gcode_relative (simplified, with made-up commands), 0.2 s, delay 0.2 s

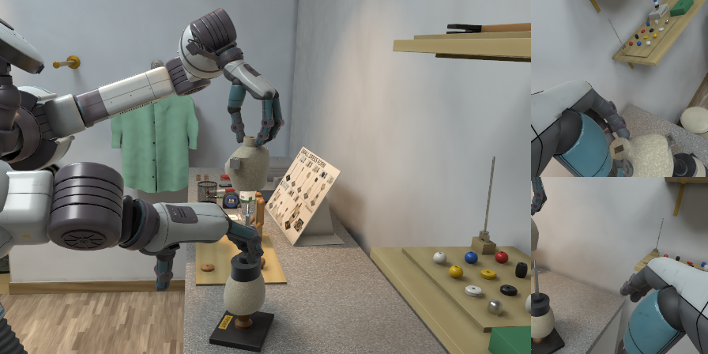R 679 -447 323, 9 52 -85, 88 35 31, 119, tips 21 -14 152, 30 130 154, 6 130 155. L 710 -58 462, -1 0 -100, -96 28 1, 27, tips 21 -33 153, 35 -80 155, 9 -80 154. Base. Camera 804 -1164 660, -5 97 -25, 100 7 5

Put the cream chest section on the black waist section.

T2 G91 G1 X1.6 Y-14.9 Z-2.4 A-0.4 B-0.2 C4.1 S12.5
